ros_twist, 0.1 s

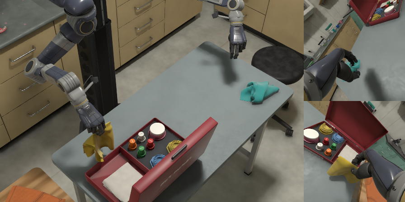R 382 -436 1002, 0 1 -100, 100 -2 0, 1, tips 13 42 123, 23 57 125, 7 57 125, -10 43 56, -22 41 51. L 506 349 973, 10 -10 -99, -70 70 -14, 30, tips 15 -24 124, 24 -69 126, 7 -69 126, -10 -40 66, -21 -39 60. Base. Camera 1255 -1076 2353, -45 50 -74, 74 67 0

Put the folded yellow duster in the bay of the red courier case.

right_twist: {linear: {x: -0.003, y: -0.043, z: -0.095}, angular: {x: 0.00, y: 0.00, z: 0.00}}
right_gripper: {position: 0.000}
right_thumb: {thumb_x: 0.000, thumb_y: 0.000, thumb_z: 0.000}
right_index: {index_x: 0.000, index_y: 0.000, index_z: 0.000}
right_middle: {middle_x: 0.000, middle_y: 0.000, middle_z: 0.000}
right_ring: {ring_x: 0.000, ring_y: 0.000, ring_z: 0.000}
right_little: {little_x: 0.000, little_y: 0.000, little_z: 0.000}
left_twist: {linear: {x: 0.000, y: 0.000, z: 0.000}, angular: {x: 0.00, y: 0.00, z: 0.00}}
left_gripper: {position: 0.030}
left_thumb: {thumb_x: 0.000, thumb_y: 0.000, thumb_z: 0.000}
left_index: {index_x: 0.000, index_y: 0.000, index_z: 0.000}
left_middle: {middle_x: 0.000, middle_y: 0.000, middle_z: 0.000}
left_ring: {ring_x: 0.000, ring_y: 0.000, ring_z: 0.000}
left_little: {little_x: 0.000, little_y: 0.000, little_z: 0.000}
cmd_vel: {linear: {x: 0.000, y: 0.000}, angular: {z: 0.00}}
